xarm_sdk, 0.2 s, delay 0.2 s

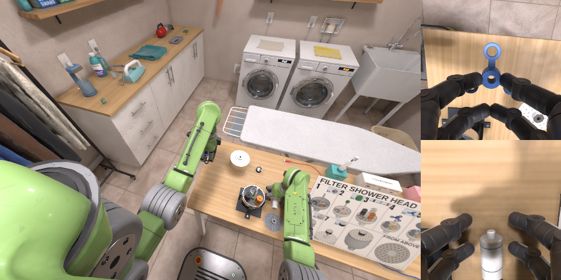R 484 -191 882, 12 0 -99, 1 -100 0, 38, tips 18 -27 147, 18 27 147, -18 27 147, -18 -27 147. L 493 160 1070, 0 0 -100, 100 5 0, 17, tips 18 16 146, 18 -17 146, -18 -7 143, -18 6 143. Base. Camera 105 24 1685, 60 20 -77, 32 -95 0
right.set_servo_cartesian([483.7, -191.1, 881.7, -179.8, -6.6, 0.4])
right.set_gripper_position(255)
right.move_thumb(18.4, -26.9, 146.7)
right.move_index(18.4, 26.8, 146.9)
right.move_middle(-18.4, 27.3, 146.7)
right.move_ring(-18.4, -27.1, 146.5)
left.set_servo_cartesian([492.6, 159.8, 1070.3, -179.9, 0.0, 93.1])
left.set_gripper_position(114)
left.move_thumb(18.4, 16.3, 146.4)
left.move_index(18.4, -16.6, 146.4)
left.move_middle(-18.4, -7.0, 143.1)
left.move_ring(-18.4, 5.6, 143.2)
base.move(0.0, 0.0, 0.0)

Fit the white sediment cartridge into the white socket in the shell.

right.set_servo_cartesian([474.0, -191.7, 888.9, -179.7, 11.0, 0.5])
right.set_gripper_position(253)
right.move_thumb(18.4, -26.3, 146.7)
right.move_index(18.4, 26.2, 146.8)
right.move_middle(-18.4, 27.2, 146.8)
right.move_ring(-18.4, -27.0, 146.6)
left.set_servo_cartesian([492.8, 159.7, 1070.3, -179.9, -0.1, 93.1])
left.set_gripper_position(11)
left.move_thumb(18.4, 6.4, 142.4)
left.move_index(18.4, -1.7, 140.5)
left.move_middle(-18.4, -3.2, 141.1)
left.move_ring(-18.4, 0.7, 141.2)
base.move(0.0, 0.2, 0.0)
